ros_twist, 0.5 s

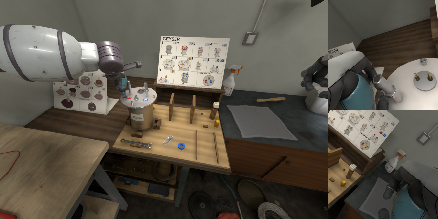R 637 -386 370, 0 1 -100, 98 19 0, 11, tips 24 36 133, 26 80 136, 9 54 93. L 733 333 222, 1 0 -100, -82 -58 -1, 11, tips 24 -36 133, 26 -80 135, 9 -55 93. Base. Head 11 40. Camera 226 16 581, 76 14 -64, 19 -98 0

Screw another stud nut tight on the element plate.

right_twist: {linear: {x: 0.000, y: 0.000, z: 0.000}, angular: {x: 0.00, y: 0.00, z: 0.00}}
right_gripper: {position: 0.011}
right_thumb: {thumb_x: 0.000, thumb_y: 0.000, thumb_z: 0.000}
right_index: {index_x: 0.000, index_y: 0.000, index_z: 0.000}
right_middle: {middle_x: 0.000, middle_y: 0.000, middle_z: 0.000}
left_twist: {linear: {x: 0.005, y: 0.003, z: 0.003}, angular: {x: 0.02, y: 0.00, z: 0.02}}
left_gripper: {position: 0.003}
left_thumb: {thumb_x: 0.000, thumb_y: -0.010, thumb_z: 0.000}
left_index: {index_x: 0.003, index_y: 0.011, index_z: -0.001}
left_middle: {middle_x: 0.000, middle_y: 0.000, middle_z: 0.000}
cmd_vel: {linear: {x: 0.000, y: 0.000}, angular: {z: 0.000}}
head: {pan: 0.00, tilt: 0.00}
